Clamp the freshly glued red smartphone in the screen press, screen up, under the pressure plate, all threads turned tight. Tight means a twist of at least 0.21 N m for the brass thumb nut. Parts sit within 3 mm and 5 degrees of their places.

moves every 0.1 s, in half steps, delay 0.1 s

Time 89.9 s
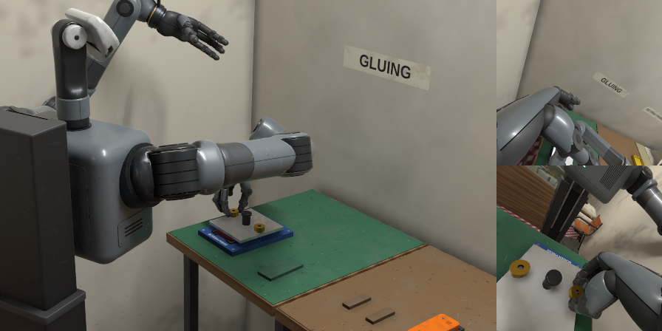C521 R492696694500600500410500457022t516525624i525564625m506563625r487540567e523632625 L474592718567539437444471423096t517513622i529394623m506393625r482393621e378641706

Rt503525493i499485496m500491496r500500497
Rt503531489i498481494m500487493
R500500500500508500500r500500497
R497500500500524500500t504530489i498481493m500486493r500500497
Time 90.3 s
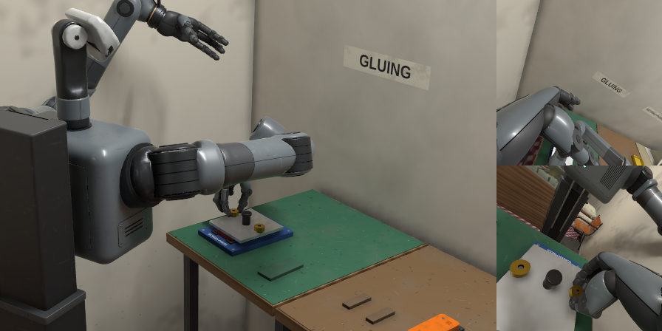C521 R493697694500600500409500458018t516528623i525563625m506561624r487540564e523632625 L474592718567539437444471423096t517513622i529394623m506393625r482393621e378641706

R497500500500538500500r500500497e521494469
R497500500500546500500t506532487r500500497
R497500500500550500500t508536485i498479492m500484492r500500497
R497500500500552500500t510540482i498478491m500483491
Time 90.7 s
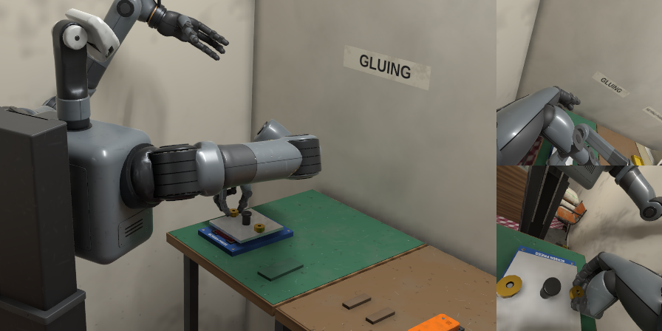C521 R492696694500600499401500485017t512528623i525561625m506561624r487540560e527631620 L474592718567539437444471423096t517513622i529394623m506393625r482393621e378641706

R496500501501552502500t512541481i498478491m500482491r500501498
R496500501501552502500t514541481r500501498
R496500501500548500500t515542480
R496500501500542500500
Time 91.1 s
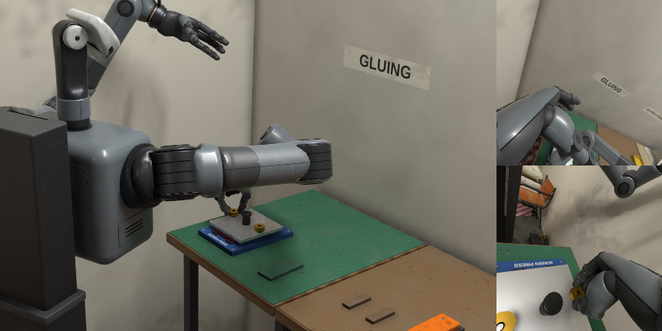C521 R492696694500600500403500524016t510528623i525560625m506561624r487541558e532630610 L474592717567539437444471423096t517513622i529394623m506393625r482393621e378641706

R496500501500532500500t516542480r500501499
hold
hold
hold
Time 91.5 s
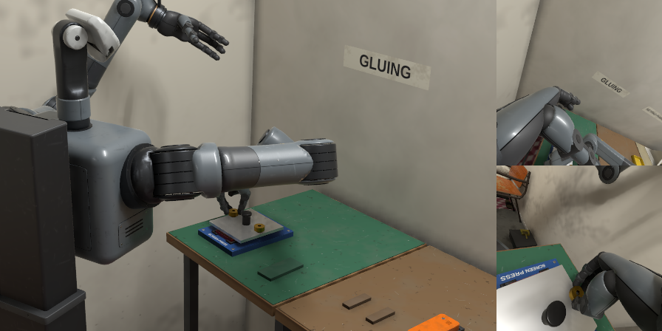C521 R492696694500600500409500541016t511528623i525560625m506560624r487542556e534629606 L474592718567539437444471423096t517513622i529394623m506393625r482393621e378641706

Rt508523493i499489496m500491496
Rt499500500i500499500m500500501
Rt500499500i500501500m500501500
Rt500499500i500502500m500502500
R499502498i500503500m500503500
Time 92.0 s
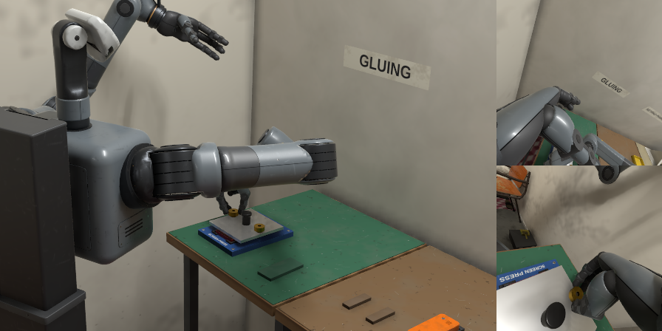C521 R492696694500600500409500541021t510524624i525561625m506561624r487542556e534629606 L474592718567539437444471422096t517513622i529394623m506393625r482393621e378641706

Rt501500500i500503500m500503500
Rt504496500i501509500m500508500r500499504
Rt507495500i501509500m500508500r500499505
Rt508496499r500500506
Rt504500500r500499506
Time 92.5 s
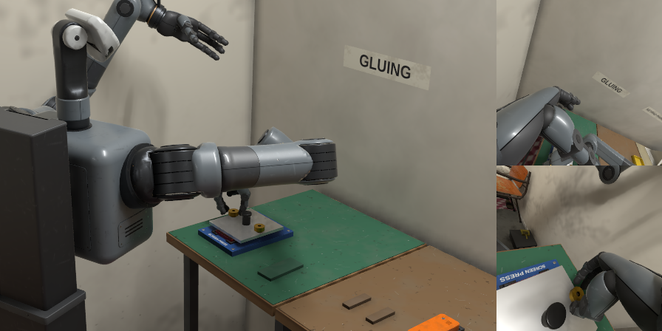C521 R492697694500600500409500541033t513520624i526569625m506569624r487541560e534629606 L474592718567539437444471422096t517513622i529394623m506393625r482393621e378641706

Rt501502500m500501500r500499505
hold
hold
hold
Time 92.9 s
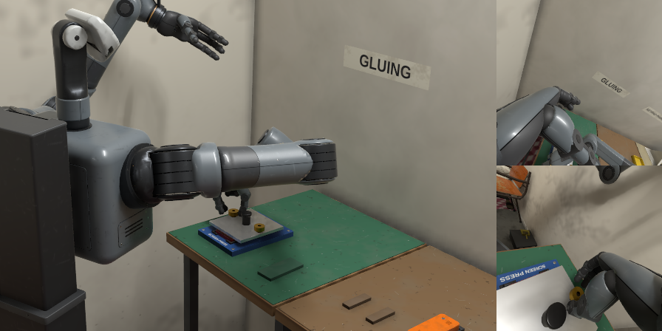C521 R492697694500600500409500541035t517521623i526572625m506572624r487540566e534629606 L474592718567539437444471422096t517513622i529394623m506393625r482393621e378641706

R500500500500470500500
R502500499500440500500
R503500500500424500500
R503498503500418500500
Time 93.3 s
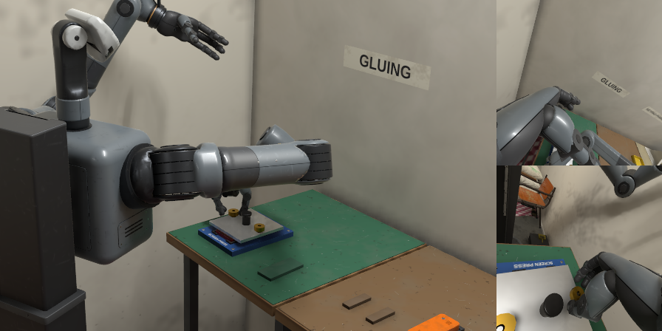C521 R492697694500600500401500513035t517521623i526572625m506572624r487540566e532631610 L474592717567539437444471422096t517513622i529394623m506393625r482393621e378641706

R503498500500420500500
R503498500500430500500
R502498499499458498500
R502498499499484498500
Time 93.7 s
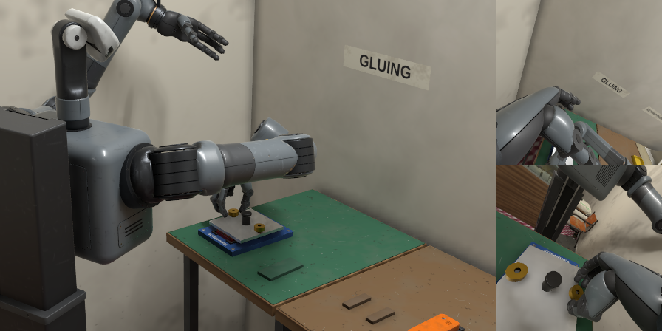C521 R492696694499600500409499459035t517521623i526572625m506572624r487540566e524632624 L474592718567539437444471422096t517513622i529394623m506393625r482393621e378641706

R502500499
hold
Rt500502500i500496499m500498500
Rt500505500i499494499m500495500
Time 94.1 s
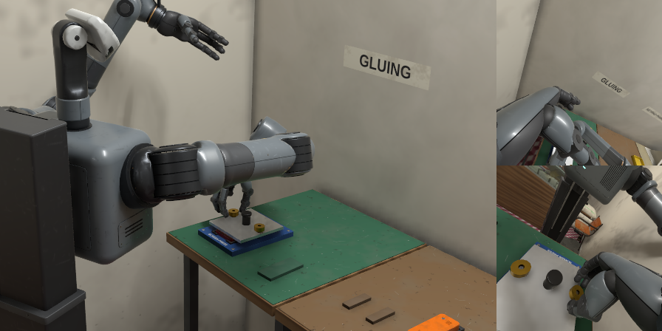C521 R493696694500600499410499456035t517521623i526572625m506572624r487540566e523632626 L474592718567539437444471422096t517513622i529394623m506393625r482393621e378641706

hold
Rt500504500i500496500m500495500
Rt500499500i500497500m500495500
Ri500497500m500495500
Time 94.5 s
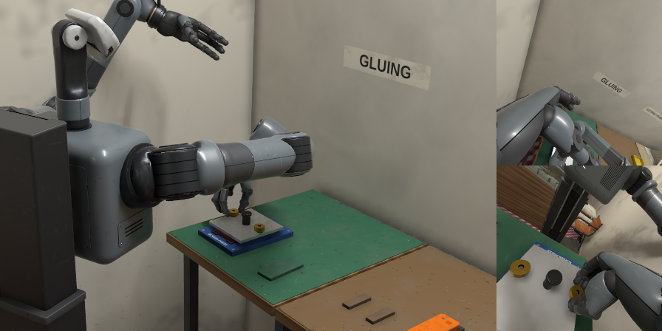C521 R493696694500600499410500457025t517525624i525566624m506566624r487540566e523632626 L474592718567539437444471423096t517513622i529394623m506393625r482393621e378641706

Ri500497500m500495500
Ri500497500m500495500
Ri500496500m500501500
Rt501515497i500495499m500494497r500500499
Rt502528492i499489496m500488494r500500497
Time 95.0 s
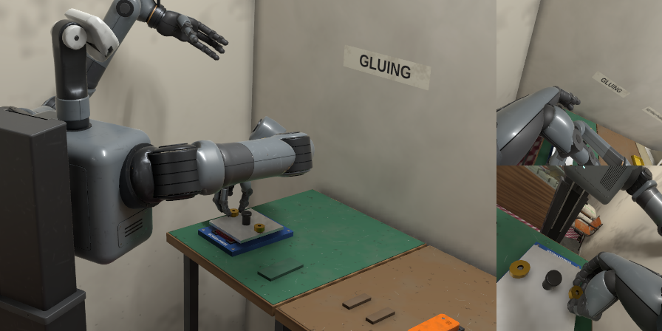C521 R492696694500600499410500457023t517523623i525563625m506562625r487540566e523632626 L474592718567539437444471423096t517513622i529394623m506393625r482393621e378641706

Rt503530490i499487495m500486493
R500500500502504499500t503529490i499485494m500484493r500500497
R499500498502518499500r500500497
R499500498500532500500t505532488i499483494m500483493
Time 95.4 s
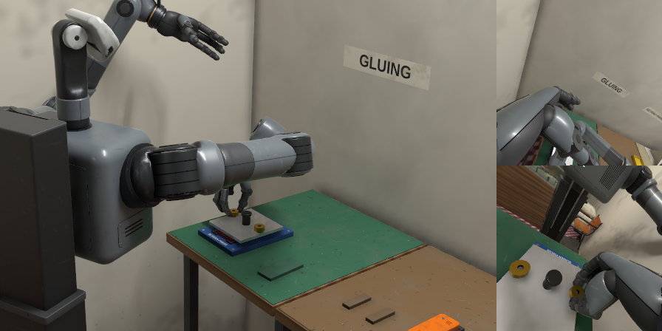C521 R492696694500600500409500459018t516527623i525562624m506561624r487540563e523632625 L474592718567539437444471423096t517513622i529394623m506393625r482393621e378641706

R499500498500542500500t507537484i499482493m500482491r500500497
R497500500500548500500t509541481i498481492m500479489e525492461
R496500501501552502500r500501497
R497502503501552502500i499483493
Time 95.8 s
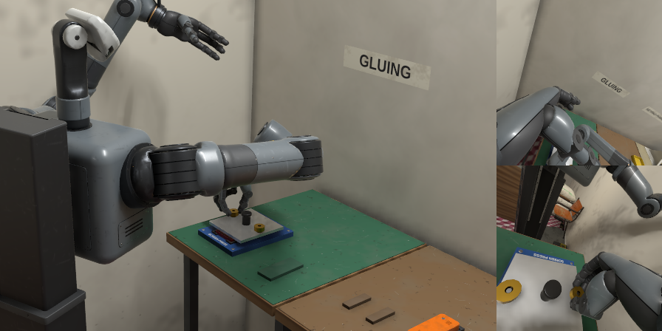C521 R492696693500600500400500490017t515527623i525559623m506562625r487540559e528631618 L474592717567539437444471423096t517513622i529394623m506393625r482393621e378641706

R497500505500552500500r500501498
R497500505500550500500
R498500504500546500500
R498500504500540500500t509540481i499486494m500478488r500501499
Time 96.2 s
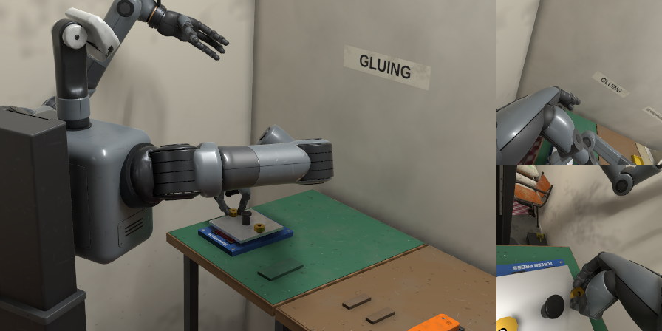C521 R492696694500600500404500527017t514527623i525558623m506562625r487542557e532630609 L474592717567539437444471423096t517513622i529394623m506393625r482393621e378641706

R498500504500526500500
hold
Rt512541481m500477488
hold
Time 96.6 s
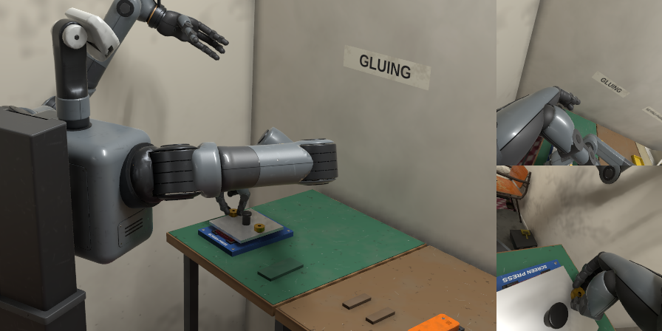C521 R492696693500600499409500541017t513527623i524557623m506562625r486542556e534628605 L474592717567539437444471422096t517513622i529394623m506393625r482393621e378641706

Rt510531489i499491496m500482492
Rt503512498i500497499m500493498
Rt499500500i500501500m500501500
Rt499499500
Rt500500499i500502500m500502500
Rt500499499i500502500m500502500
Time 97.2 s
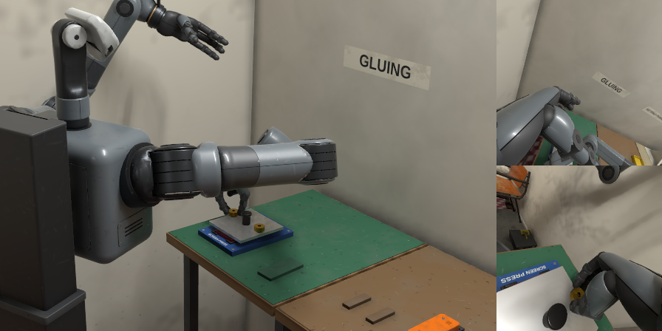C521 R491696694500600499409500541022t513523624i525558623m506564625r486542556e534628605 L474592718567539437444471422096t517513622i529394623m506393625r482393621e378641706

Rt500497499i501507500m500506499r500499502
Rt502496500i501513501m500508500r500499505
Rt503497500m500506500r500499505
Rt503500501i501506501r500499506
